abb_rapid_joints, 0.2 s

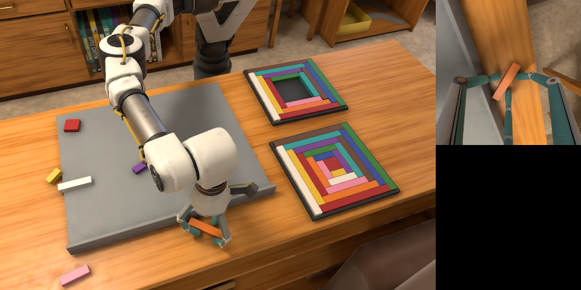R joints 117 32 -95 42 -85 95 -127, 800 -288 14, 0 0 -100, 72 -69 0, 39, tips 0 -26 200, 22 13 199, -23 13 200. Torso joints 135. Base. Camera 1135 -414 776, -58 24 -78, 33 94 4
MoveAbsJ [117.4,31.9,-95.1,41.7,-84.8,95.4,-126.5], vmax, fine, tool0;
g_MoveTo 39.5;
Set_thumb [0.0,-26.3,199.8];
Set_index [22.5,12.7,199.3];
Set_middle [-22.7,13.3,199.5];
Set_torso [135.0];
Set_base [0.0,0.0,0.0];

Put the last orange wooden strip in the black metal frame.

MoveAbsJ [117.4,32.0,-95.1,42.0,-84.8,95.5,-126.3], vmax, fine, tool0;
g_MoveTo 32.1;
Set_thumb [0.0,-23.4,200.7];
Set_index [19.6,10.8,199.3];
Set_middle [-18.8,11.4,199.5];
Set_base [0.0,-0.2,0.0];
